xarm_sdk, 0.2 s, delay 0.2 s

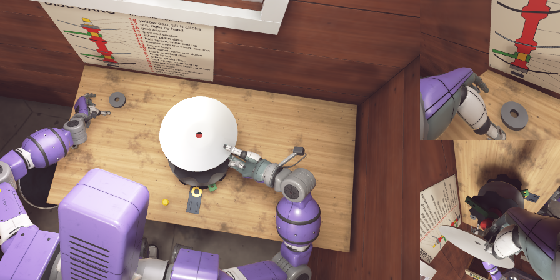R 450 -214 411, 34 93 13, 4 13 -99, 3, tips 17 47 122, 24 64 125, 7 66 125, -10 43 56. L 630 310 67, 44 -36 -82, -64 -77 0, 57, tips 15 2 124, 15 -96 125, 6 -44 74, -10 -41 66. Base. Camera 219 -202 1349, 25 4 -97, 17 -99 0
right.set_servo_cartesian([450.1, -214.2, 411.4, -82.5, 0.4, -19.7])
right.set_gripper_position(28)
right.move_thumb(17.0, 47.3, 121.7)
right.move_index(23.9, 64.4, 125.2)
right.move_middle(7.1, 66.4, 124.5)
right.move_ring(-9.9, 43.0, 55.9)
left.set_servo_cartesian([630.5, 309.7, 66.6, -180.0, -35.1, -39.5])
left.set_gripper_position(504)
left.move_thumb(14.9, 2.2, 124.4)
left.move_index(14.8, -95.6, 125.3)
left.move_middle(6.4, -43.7, 74.3)
left.move_ring(-10.0, -40.5, 66.0)
base.move(0.0, 0.0, 0.0)

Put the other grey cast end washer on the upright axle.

right.set_servo_cartesian([444.8, -207.1, 412.8, -80.7, 0.3, -19.2])
right.set_gripper_position(0)
right.move_thumb(20.1, 74.6, 105.4)
right.move_index(20.9, 45.6, 118.6)
right.move_middle(5.3, 49.2, 117.9)
right.move_ring(-9.9, 42.2, 56.3)
left.set_servo_cartesian([630.3, 309.7, 66.5, -180.0, -35.1, -39.5])
left.move_middle(6.4, -43.7, 74.4)
left.move_ring(-9.9, -40.5, 66.1)
base.move(-0.1, 0.0, 0.0)
